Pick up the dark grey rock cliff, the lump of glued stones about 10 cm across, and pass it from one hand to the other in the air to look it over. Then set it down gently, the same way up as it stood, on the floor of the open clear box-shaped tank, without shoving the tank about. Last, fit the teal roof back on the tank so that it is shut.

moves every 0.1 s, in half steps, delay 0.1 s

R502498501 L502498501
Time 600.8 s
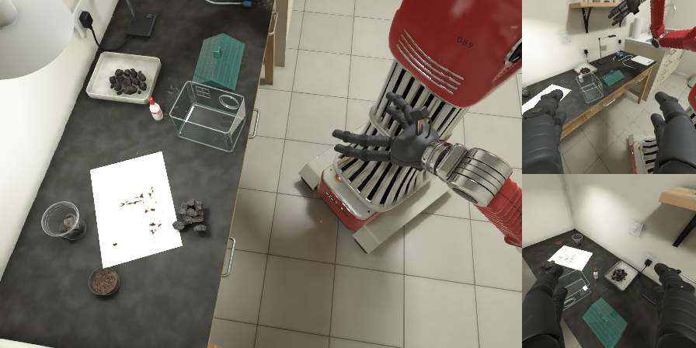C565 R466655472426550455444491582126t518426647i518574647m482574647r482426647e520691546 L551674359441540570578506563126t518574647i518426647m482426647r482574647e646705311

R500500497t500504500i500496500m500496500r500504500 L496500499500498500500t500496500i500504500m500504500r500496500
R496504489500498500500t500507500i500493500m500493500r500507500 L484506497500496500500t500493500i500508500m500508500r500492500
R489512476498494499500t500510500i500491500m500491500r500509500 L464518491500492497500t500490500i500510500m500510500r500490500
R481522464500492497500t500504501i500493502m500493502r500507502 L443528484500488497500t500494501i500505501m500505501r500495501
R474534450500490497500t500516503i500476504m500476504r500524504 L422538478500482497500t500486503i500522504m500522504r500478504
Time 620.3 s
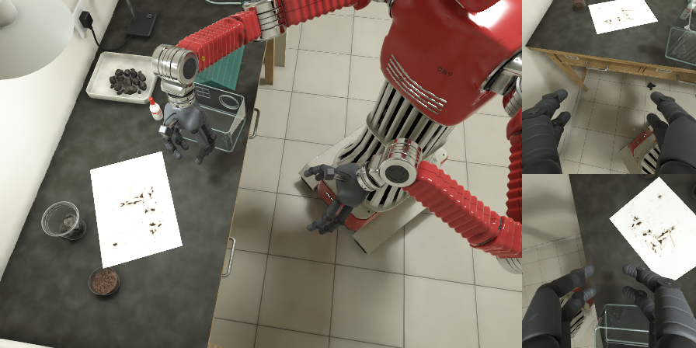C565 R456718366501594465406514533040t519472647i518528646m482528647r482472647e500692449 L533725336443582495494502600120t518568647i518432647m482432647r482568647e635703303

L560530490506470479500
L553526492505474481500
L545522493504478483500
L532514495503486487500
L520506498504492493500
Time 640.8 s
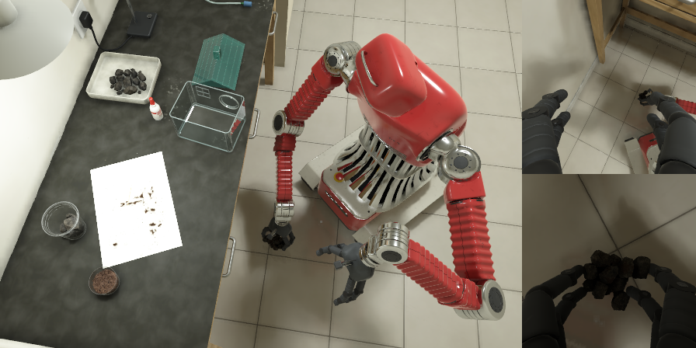C565 R513928372492596473418509557088t519457647i518561648m482534646r482458647e522833461 L547777305456589487471500596120t518568647i518432647m482432647r482568647e637770289

R497446497e501446496 L502448501e502454510
R498438499e497444500 L502438501e501450508
R500446500e500448500 L502446501e502454510
R500452500499500502500e504450498 L502454501499500502500e505456509
R500454500e507450495 L502456501e508456509
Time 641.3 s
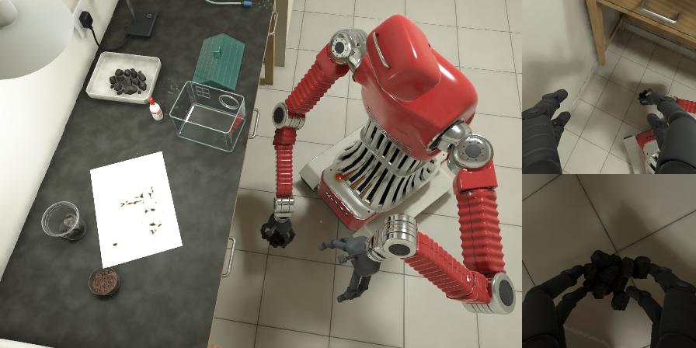C565 R513916372492596473418509557088t519457647i518561648m482534646r482458647e522821460 L547765305456589487472500596120t518568647i518432647m482432647r482568647e637759290

R500450500e507448495 L503452503e507454511
R500452503e507448495 L502452501e505454509
R502452501e508448494 L502454501e505454509
R502452501e508448494 L502454501e505454509
R502450501e508448494 L502452501e505452509
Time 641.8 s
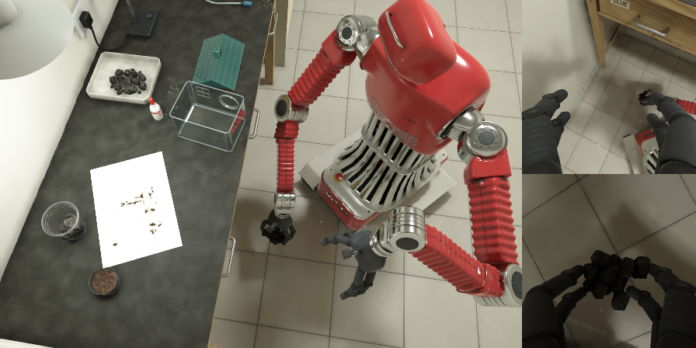C565 R513904372491596472418509557088t519457647i518561648m482534646r482458647e524808459 L547753305455588486472500596120t518568647i518432647m482432647r482568647e639748293

R500450500e509446492 L502452501e505450509
R502454501e509448492 L502454501e505452509
R502452501e508448494 L502454501e505452509
R502452501e511448493 L502454501e505452509
R502454501e512448492 L502454501500500500500e505454509
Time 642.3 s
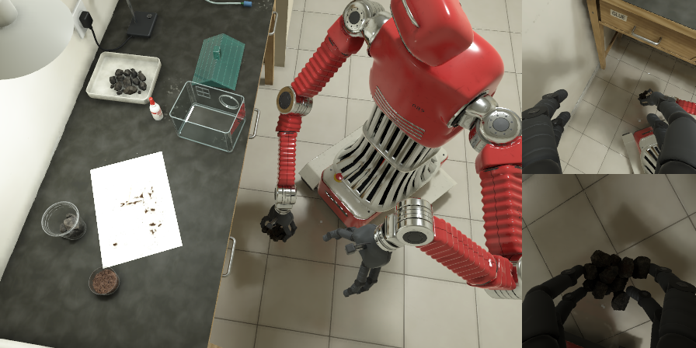C565 R513892372491596472418509557088t519457647i518561648m482534646r482458647e527792458 L547741305455588486471501596120t518568647i518432647m482432647r482568647e640733296

R502452501e509448492 L500454500e502452510
R502452501500500500500e509446492 L500454500e504452508
R503454503501500498500e511448493 L502456501e505454509
R503456503e512450492 L502456501e505454509
R502452501e511448493 L502454501500500500500e504452508
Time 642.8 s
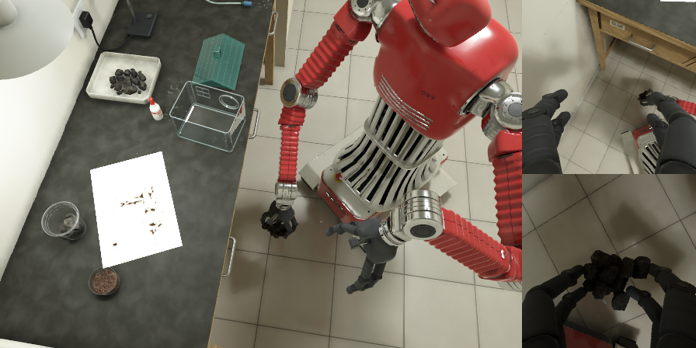C565 R513881372492596473418509557088t519457647i518561648m482534646r482458647e529778456 L547730305456589486471500596120t518568647i518432647m482432647r482568647e641720298

R504454501e512448492 L502456501e504454508
R503458503e513448490 L500460500e505456509
R503466503e520450482 L500468500501500498500e506458508
R502474501e515462484 L502478501e505470507
R503486503501500498500e509480489 L502488501e503486503
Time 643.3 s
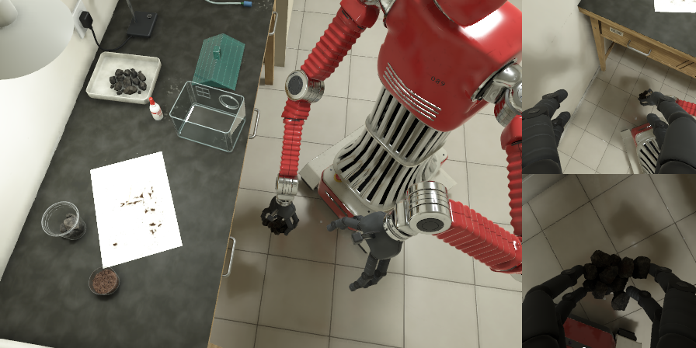C565 R514872372492596473418509557088t519457647i518561648m482534646r482458647e533765452 L547721304456589487471500596120t518568647i518432647m482432647r482568647e643709300

R502496504 L500496500
hold
hold
hold
hold
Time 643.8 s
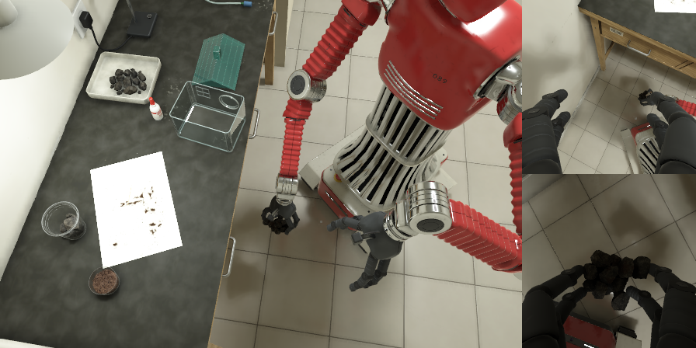C565 R514872373493596474418509557088t519457647i518561648m482534646r482458647e534765452 L546722304457589487472500596120t518568647i518432647m482432647r482568647e643709301

R504486493500498500500
R510476485500496500500
R516462471498492499500
R522450461500490497500i500477501r500526496
R530432444501486496500
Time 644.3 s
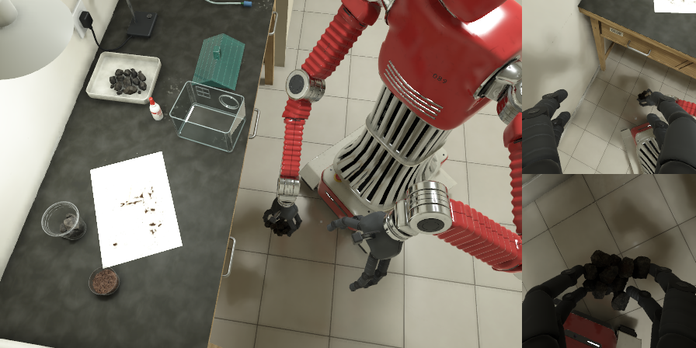C565 R517866368495596473416510553088t519457647i518561648m482534646r482458647e532763451 L546721304457589487472500596120t518568647i518432647m482432647r482568647e643709301

R537422435501482496500
R538414428501480496500
R540414429501480496500
R542412426501480496500
R540414429501480496500
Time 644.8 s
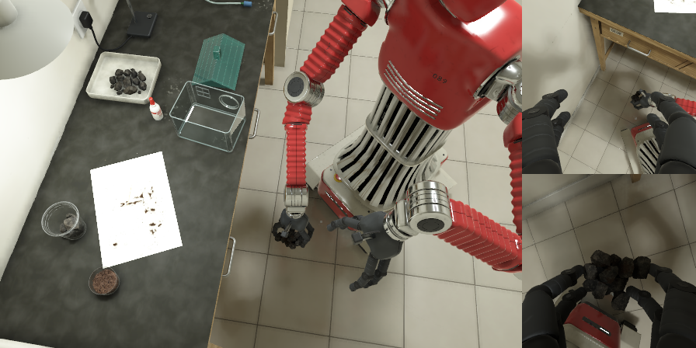C565 R527846350503597474409513538088t519457647i518561647m482534646r482458647e531755440 L546721304457589487472500596120t518568647i518432647m482432647r482568647e643709301

R541410428502478494500
R539414433501480496500
R533410444500482497500
R523406459500482500500
R512398482499484504500
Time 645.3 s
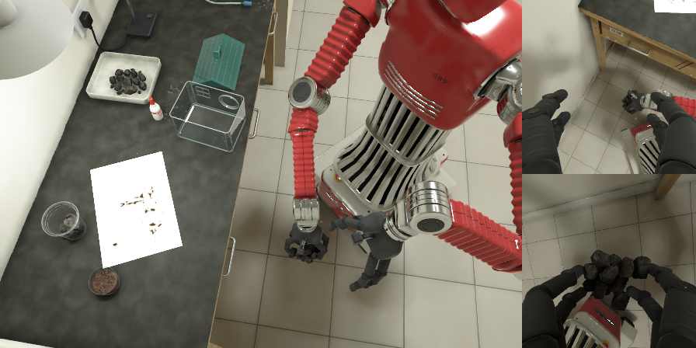C565 R535827335510597476404516523088t519457647i518561647m482534646r482458647e533747429 L546721304457589487471500596120t518568647i518432647m482432647r482568647e643709301

R504396501498484506500
R491390521497486510500
R485390534496488512500e439472540
R483388540496488512500
R482388542497488513500
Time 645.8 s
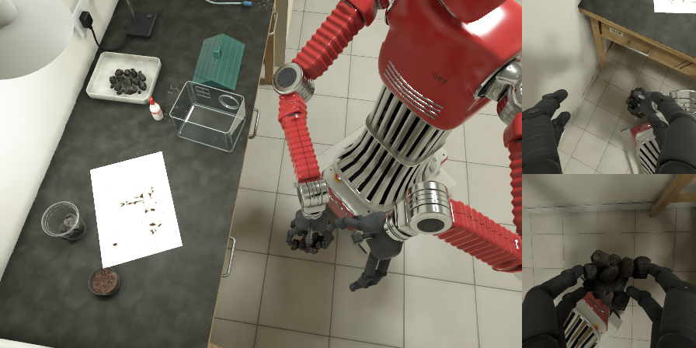C565 R534797339505596474401507509088t519457647i518561647m482534646r482458647e518736435 L546721304456589487472500596120t518568647i518432647m482432647r482568647e643709301

R481388539497488513500
R481390539496490512500
R472392537494494511500
R463394532492496509500
R453404523492502506500
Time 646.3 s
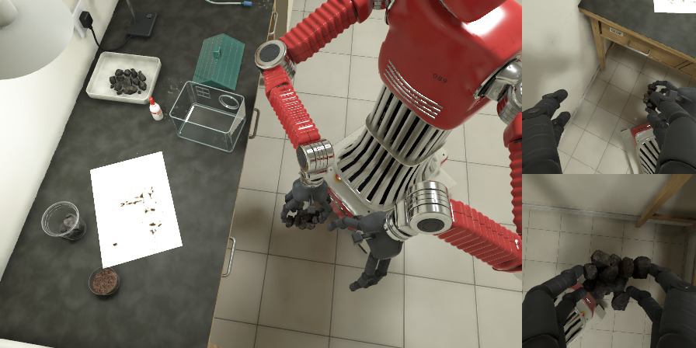C565 R527770348496595469400497501088t519457647i518561647m482534646r482458647e506724444 L546721304456589487472500596120t518568647i518432647m482432647r482568647e643709301

R441406519489508504500
R429410514487514500500
R422414511486518499500
R420418507486520499500
R415418506484520500500
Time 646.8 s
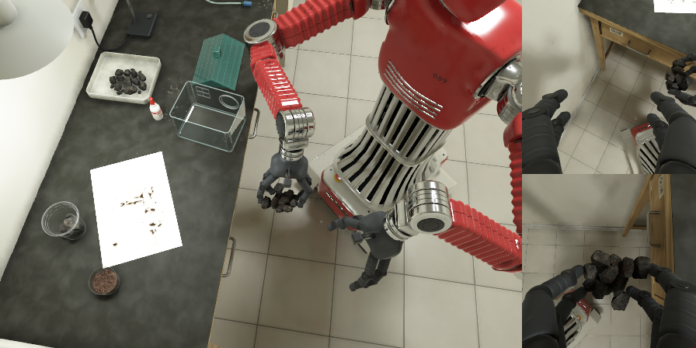C565 R509748351491591460401497514088t519457647i518561647m482534646r482458647e499715453 L546721304456589487472500596120t518568647i518432647m482432647r482568647e643709301

R414418507483520499500e485478524
R418420508484518497500
R416428511487516497500
R416442514491510498500
R414468523497504497500
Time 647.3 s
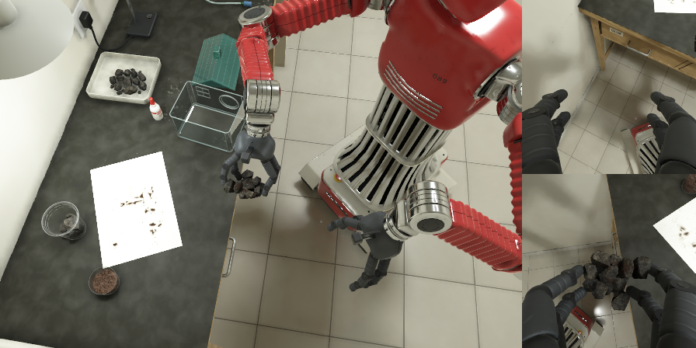C565 R487731353487586451404502528088t519457647i518561647m482534646r482458647e496708459 L547721304456589487472500596120t518568647i518432647m482432647r482568647e643709301

R412490529503496497500
R409518539509488495500
R408534544512482494500
R415546544515480494500
R427548539514482496500
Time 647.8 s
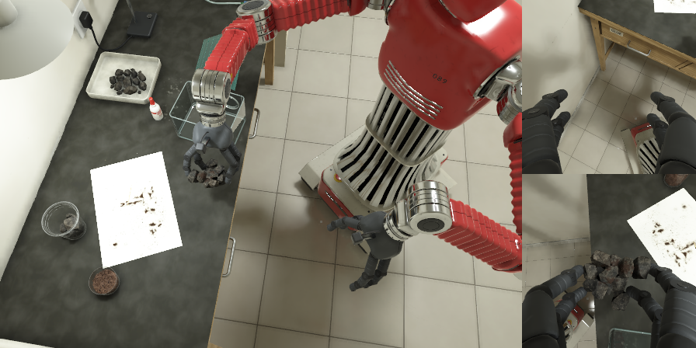C565 R464736363497590457402505518088t519457647i518561647m482534646r482458647e495707461 L546721304457589487472500596120t518568647i518432647m482432647r482568647e643709301

R441552532511486496500
R454552525508490496500
R475546515506494499500
R491536505503496500500
R497524503
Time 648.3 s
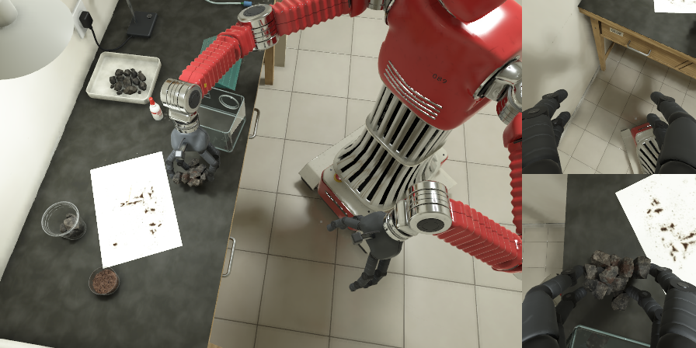C565 R453750368503593463401507510088t519457647i518561647m482534646r482458647e496708457 L546721304456589487472500596120t518568647i518432647m482432647r482568647e643709301

R502512501
R502502501
hold
hold
hold
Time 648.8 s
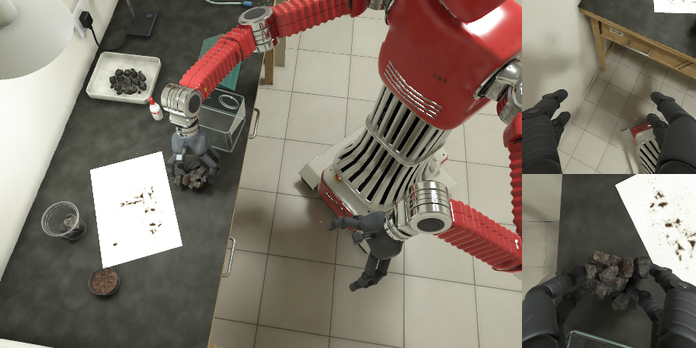C565 R453752368503593463401507510088t519457647i518561647m482534646r482458647e497709457 L546721304456589487472500596120t518568647i518432647m482432647r482568647e643709301

hold
hold
R503492503
hold
hold
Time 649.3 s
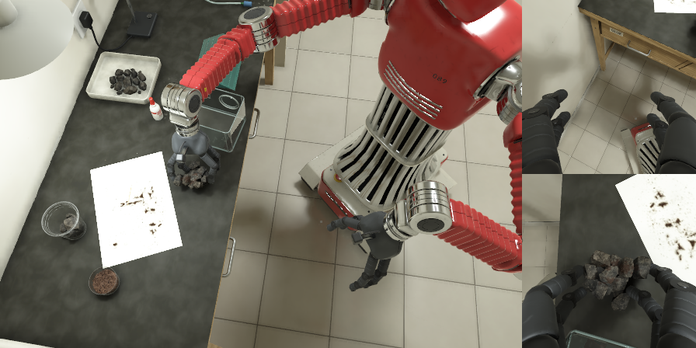C565 R454752368503593463401507510088t519457647i518561647m482534646r482458647e496709458 L546721304457589487472500596120t518568647i518432647m482432647r482568647e643709301

hold
R502496501
R502498501
R502502501
R500504503
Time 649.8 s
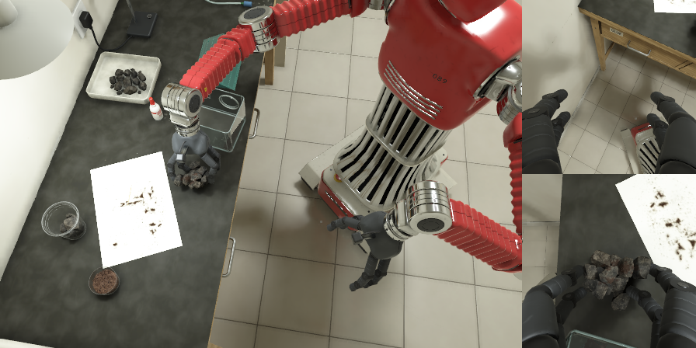C565 R454752368503593463401507510088t519457647i518561647m482534646r482458647e496710458 L546721304457589487472500596120t518568647i518432647m482432647r482568647e643709301

R502506501
R502504501
R502504501
R502504501
R502504501
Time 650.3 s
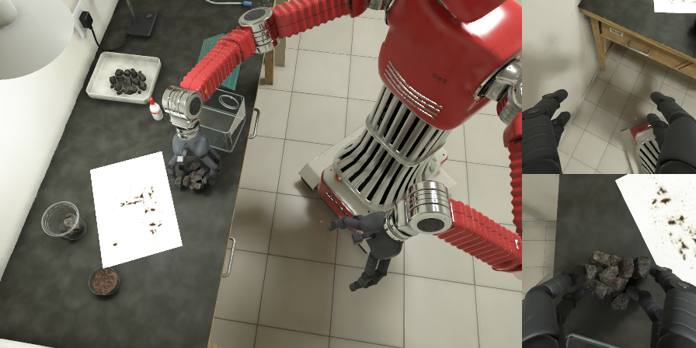C565 R453755368503593463401507510088t519457647i518561647m482534646r482458647e497711458 L546721304457589487472500596120t518568647i518432647m482432647r482568647e643709301

R502504501
R502502501
R502494501
hold
hold
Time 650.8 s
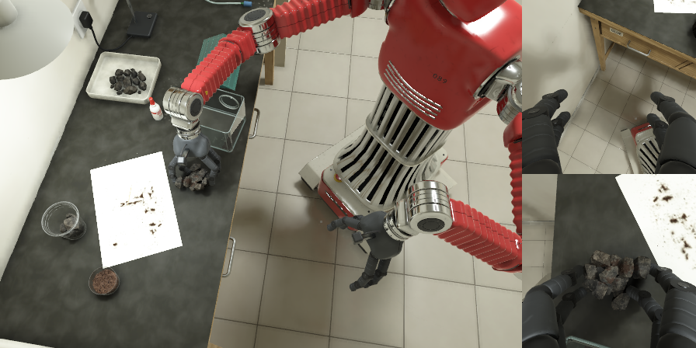C565 R453756368503593463401507510088t519457647i518561647m482534646r482458647e497711458 L546721304457589487472500596120t518568647i518432647m482432647r482568647e643709301

hold
hold
hold
Rt500510498i500480502m500481496r500524496 L494498508500504503500t500499500r500499500
R502496501t500505500i500491502m500491499r500511500 L483502515499508507500t500495500i500504500m500504500r500496500
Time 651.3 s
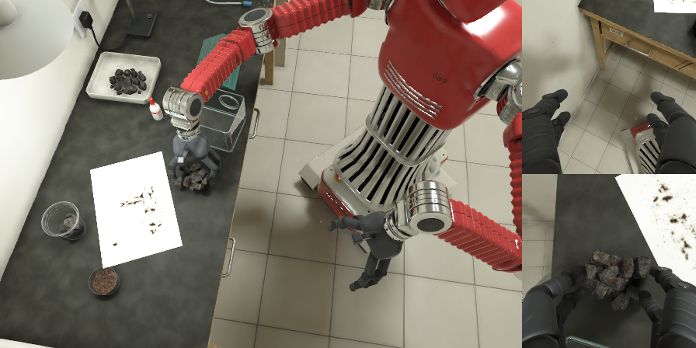C565 R453756368503593463401507510088t519457647i518561647m482534646r482458647e497711458 L546721305456589488472500596119t518568647i518432647m482432647r482568647e642709301

Rt500499500i500500501m500500501r500500501 L464508525500514513500t500492500i500507500m500507500r500493500
Ri500501500m500501500r500499500 L448512535502518517500t500490500i500510500m500510500r500490500
Rt500499500 L435514545501524521500i500504500m500504500r500495500
Rm500500499r500500499 L428516550501526524500t500501500i500504500m500504500r500496500
R500494503t500498500i500501500m500501500r500499500 L424518552500528526500t500502500i500503500m500503500
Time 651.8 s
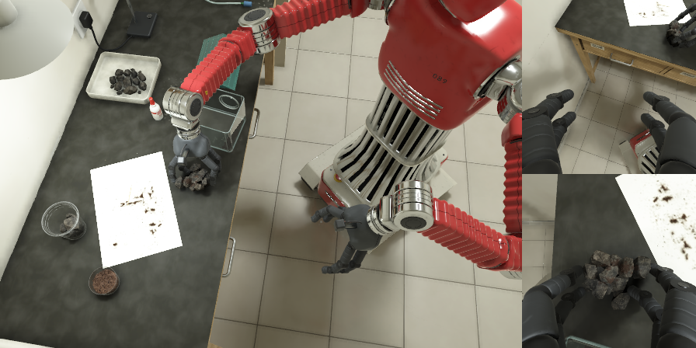C565 R453756368503593463401507510092t519455647i518563647m482536647r482455647e497711458 L533725313443582496488497599099t518557647i518441647m482441647r482558647e639714302

R500490503t500494500i500506500m500506500r500494500 L421518552501528527500t500500499r500498500
R501478506t500490500i500510500m500515500r500487500 L420518554500530528500t500500499i500501500m500501500
R499462507500502500500t500488500m500519500r500487500 L421518552500530528500t500495501i500508501m500508501r500491501
R494438513500508497500t500489500m500520500r500488500 L423520553501530527500t500499500i500501500m500501500r500499500
R488420518501512496500t500488500i500501500m500517500r500490500 L421518552501528527500t500495500i500505500m500505500r500495500
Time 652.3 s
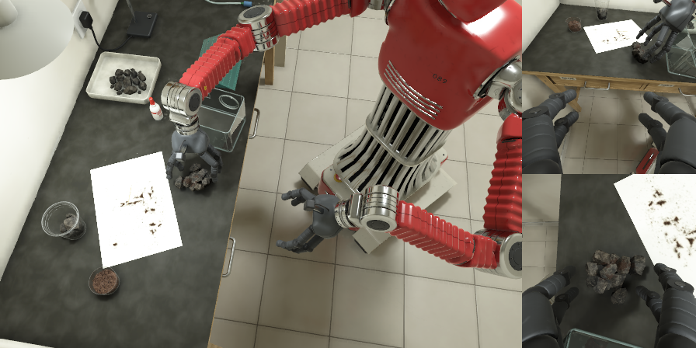C565 R453751369503593463401507511114t519443647i518574647m482552647r482443647e496710459 L512730327427567513515496599093t518556647i518447647m482447647r482553647e630723306

R480404525501518493500t500488500m500514500r500490500 L421518552501528527500t500500499i500497499m500497499r500504499
R476394527499522492500m500509499r500492499 L420520554501530527500t500501500
R476400527499522492500t500497499 L421518552501528527500
R480414525501518493500 L421518552501528527500i500498500m500498500
R486438517502514494500 L421520552501528527500
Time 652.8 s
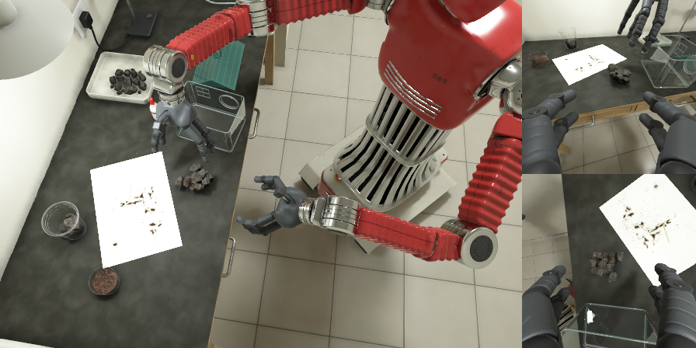C565 R447725376502593463405514529126t519430646i518574647m482570646r482430646e495695459 L489735342420547537542502591095t518556647i518445646m482445646r482556646e614734317

R492460509501508496500 L421518549500528526500
L429516546498524524500
R500492503500502500500 L440512539501520521500
L460508527500514516500
L478504518500510510500
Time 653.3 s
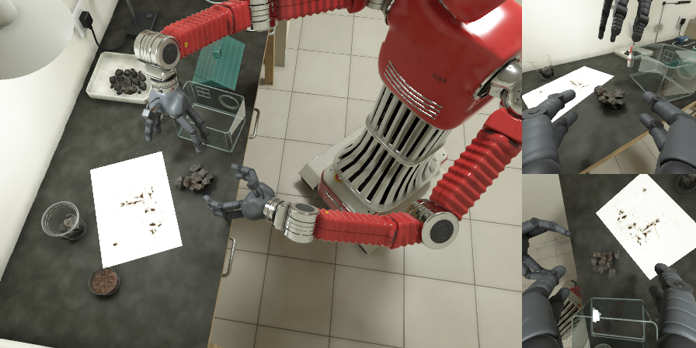C565 R446720377503593463407516533126t519430646i518574647m482570646r482430646e496691457 L473739353421533552558510581096t518556647i518444647m482444646r482556646e601737328

L491500508
hold
hold
hold
hold
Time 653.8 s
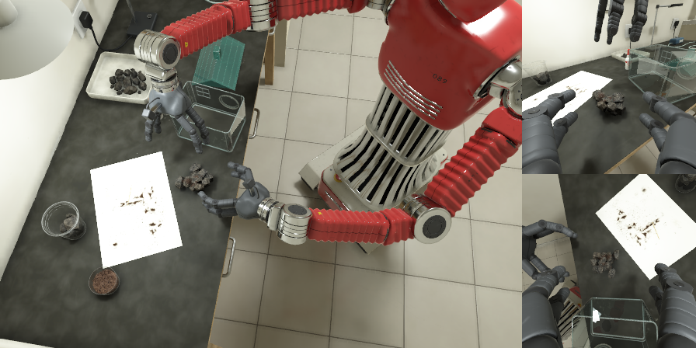C565 R446720377503593463407516533126t519430646i518574647m482570646r482430646e496691457 L471740354422530555560512579096t518556647i518444647m482444646r482556646e597738331

L496502505
L490508510
L478518518
Ri500499499 L467526525
Ri500498499 L458534530
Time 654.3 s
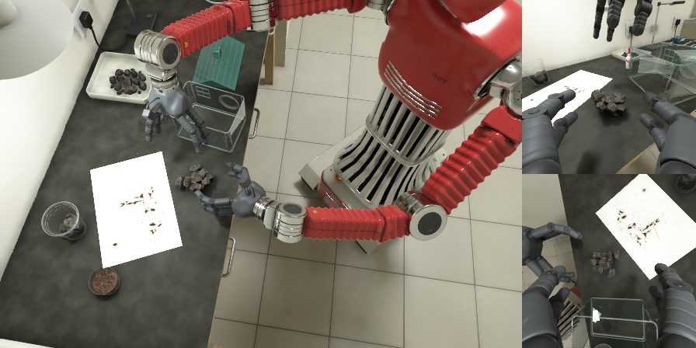C565 R446720377503593463407516533126t519430646i518574647m482570646r482430646e496691457 L468743357422530555560512579096t518556647i518444647m482444646r482556646e595738333

Ri500498499 L455536533
Ri500498500 L456532531
L463526527
L471518520
Ri500499500 L480512515
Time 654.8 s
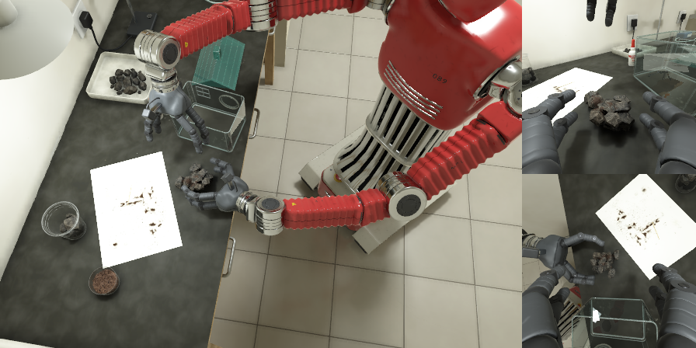C565 R446720377503593463407516533125t519430646i518571647m482570646r482430646e496691457 L456753365422530555560512579096t518556647i518444647m482444646r482556646e583735347

L487506510
L495502506
L499498504
hold
hold
